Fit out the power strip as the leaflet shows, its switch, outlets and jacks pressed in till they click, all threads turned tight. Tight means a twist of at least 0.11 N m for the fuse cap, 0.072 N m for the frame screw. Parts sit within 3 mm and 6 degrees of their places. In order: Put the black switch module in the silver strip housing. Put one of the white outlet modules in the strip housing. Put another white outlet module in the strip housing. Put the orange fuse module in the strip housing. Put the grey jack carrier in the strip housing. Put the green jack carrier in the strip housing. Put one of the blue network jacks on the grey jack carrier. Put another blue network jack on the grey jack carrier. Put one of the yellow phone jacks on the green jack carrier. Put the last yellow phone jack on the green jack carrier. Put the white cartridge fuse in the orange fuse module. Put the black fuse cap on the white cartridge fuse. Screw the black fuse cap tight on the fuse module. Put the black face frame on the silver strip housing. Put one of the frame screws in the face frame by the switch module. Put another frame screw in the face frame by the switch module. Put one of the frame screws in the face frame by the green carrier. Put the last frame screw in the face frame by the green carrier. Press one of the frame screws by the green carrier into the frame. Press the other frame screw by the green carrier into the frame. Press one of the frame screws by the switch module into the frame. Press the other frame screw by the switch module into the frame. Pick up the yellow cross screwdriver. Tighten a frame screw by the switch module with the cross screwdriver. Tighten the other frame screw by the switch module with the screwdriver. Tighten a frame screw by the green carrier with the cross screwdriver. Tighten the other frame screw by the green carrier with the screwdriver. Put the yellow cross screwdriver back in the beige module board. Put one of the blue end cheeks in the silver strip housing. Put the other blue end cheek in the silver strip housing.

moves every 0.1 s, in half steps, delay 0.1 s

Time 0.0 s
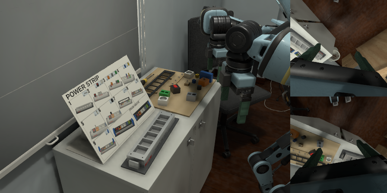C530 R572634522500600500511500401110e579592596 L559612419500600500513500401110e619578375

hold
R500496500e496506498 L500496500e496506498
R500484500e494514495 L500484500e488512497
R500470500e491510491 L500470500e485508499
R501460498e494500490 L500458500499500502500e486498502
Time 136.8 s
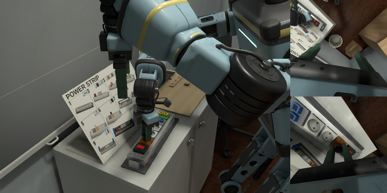C530 R497671465500600500545500411024e523594533 L486577396500600501500501400110e538555351

R501502498501606498500
R501504498500608500500
R501504498498608499500
R499502497498608499500
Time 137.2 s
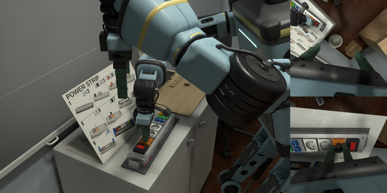C530 R497671464500600500468500405024e523597533 L486577396500600501500501400110e538555351

R499502497498610499500
R498502499498610499500
R498502499500610500500
R498502499500608500500
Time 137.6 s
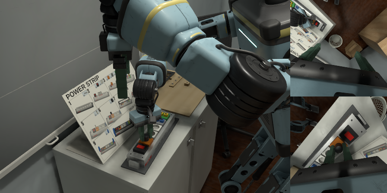C530 R497671464500600500408500460024e524600533 L486577396500600501500501400110e538555351

R498502499499608502500
R497502501497608501500
R497502501498608499500
R499502502500610500500
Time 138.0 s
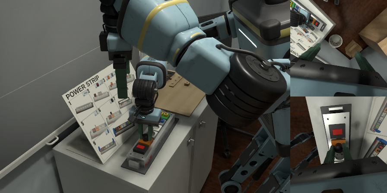C530 R496671464500600500408500540024e526604533 L486577396500600501500501400110e538555351

R499502502500610500500
R499502502500608500500
R499502502500608500500
R501502503499608502500
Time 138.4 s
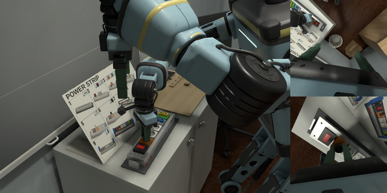C530 R496671464500600500468500595024e527608533 L486577396500600501500501400110e538555351

R501502503500610500500
R501502503500608500500
R501502503500608500500
R501502503500608500500e510516498
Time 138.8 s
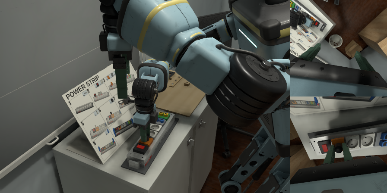C530 R496671465500600500548500588024e529612533 L486577396500600501500501400110e538555351

R502502501500610500500
R502502501500610500500
R502502501501608498500
R502502501501602498500
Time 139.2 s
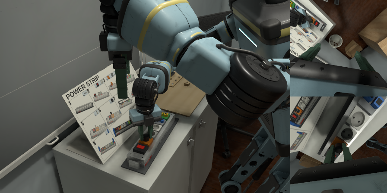C530 R496671465500600500597500524024e532617533 L486577396500600501500501400110e538555351

R502502501500562500500
hold
R502502501500502500500
hold
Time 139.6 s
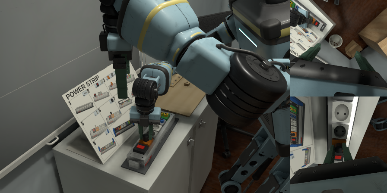C530 R497672465500600500599500486024e534620531 L486577396500600501500501400110e538555351

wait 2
R502500501500500500510
R502500501500500500509
R500500500
hold
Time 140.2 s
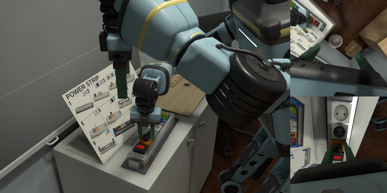C530 R497672465500600500599500485033e534620532 L486577396500600501500501400110e538555351

R498498499500492500500
R500500500500454500500
R500500500500412500500
R497500501500394500500
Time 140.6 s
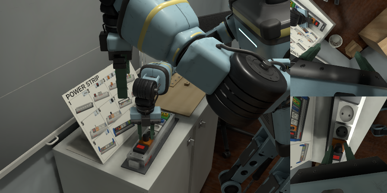C530 R497672465500600500600500510033e533619532 L486577396500600501500501400110e538555351

R497500501500394500500
R498500499500392500500
R498500499502392501500
R498500499500392500500
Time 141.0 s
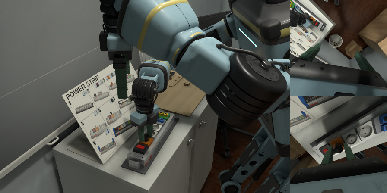C530 R496672465500600500561500579033e530614533 L486577396500600501500501400110e538555351

R499500497500392500500
R499500497499392502500
R501500498500392500500
R500500500500392500500
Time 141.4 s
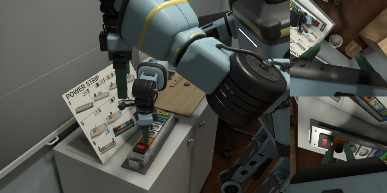C530 R496672465500600500483500599033e528609533 L486577396500600501500501400110e538555351

R501500498500392500500
R501500498500392500500
R501500498500392500500
R501500498500392500500
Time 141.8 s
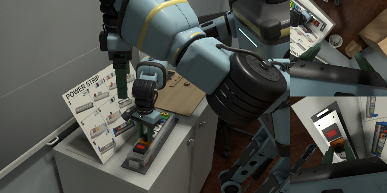C530 R496672464500600500417500555033e526605533 L486577396500600501500501400110e538555351

R501500498500392500500
R500498500500392500500
R502500501500392500500
R503500499500392500500
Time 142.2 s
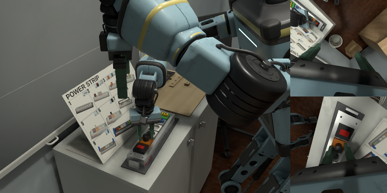C530 R496671464500600500403500476033e525601533 L486577396500600501500501400110e538555351

R502500501500392500500
R502500501500392500500
R502500501500392500500
R502500501500390500500
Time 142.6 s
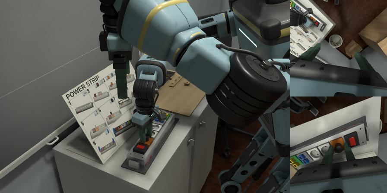C530 R497672464500600500452500412033e524598533 L486577396500600501500501400110e538555351

R499500502502392501500
R499500502502392501500
R502500501500392500500
R501500503500392500500
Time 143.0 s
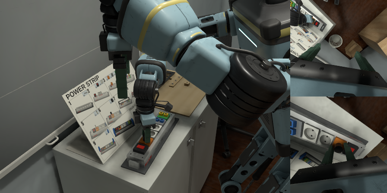C530 R497672464500600500531500405033e523595533 L486577396500600501500501400110e538555351

R499498502500400500500
R499500502500438500500
R500502500500478500500
hold
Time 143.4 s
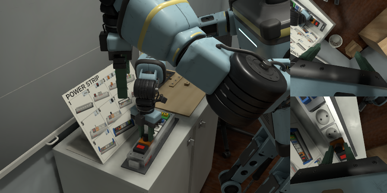C530 R497672465500600500578500438033e523593533 L486577396500600501500501400110e538555351

R500500500500500500467
hold
hold
hold
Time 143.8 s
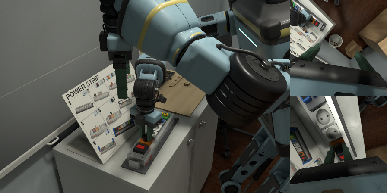C530 R497672465500600500579500438023e523594533 L486577396500600501500501400110e538555351

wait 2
R500502500500508500500
R501502498500546500500
R501502498500586500500
R501502498500604500500
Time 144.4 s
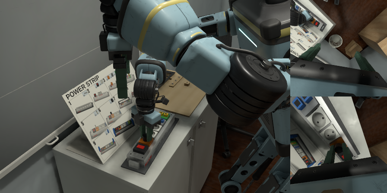C530 R497672465500600500562500421023e523594533 L486577396500600501500501400110e538555351

R501502498500610500500
R499502497498608499500
R499502497498606499500
R498502499500608500500
